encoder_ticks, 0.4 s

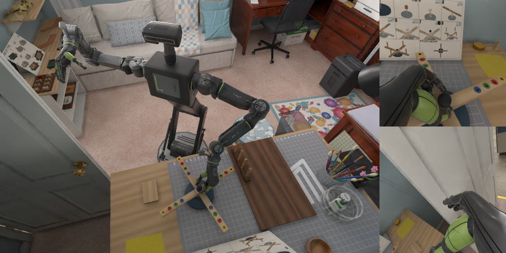R joints 78 86 -16 112 -77 86 -89, 372 -336 1386, 40 77 -49, 84 -52 -13, 96, tips 15 -12 123, 21 106 124, 4 106 125, -13 107 122, -28 104 102. L joints 67 82 -87 115 27 -40 126, 517 371 980, 49 -45 -75, -68 -73 -1, 18, tips 14 -24 124, 17 -68 125, 6 -45 63, -10 -43 56, -22 -42 51. Torso joints 465. Base. Camera 854 493 1970, -54 -26 -80, -39 92 -3
2935,3022,1862,3325,1169,3021,1034,96,15,-12,123,21,106,124,4,106,125,-13,107,122,-28,104,102,2814,2985,1061,3353,2352,1590,3482,18,14,-24,124,17,-68,125,6,-45,63,-10,-43,56,-22,-42,51,465,0,0,2048

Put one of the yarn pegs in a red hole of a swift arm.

2935,3023,1862,3325,1169,3021,1034,96,15,-12,123,21,106,124,4,106,125,-13,107,122,-28,104,102,2816,2990,1062,3356,2357,1589,3478,28,15,-17,124,16,-75,125,6,-44,72,-10,-41,64,-21,-39,57,465,0,0,2048
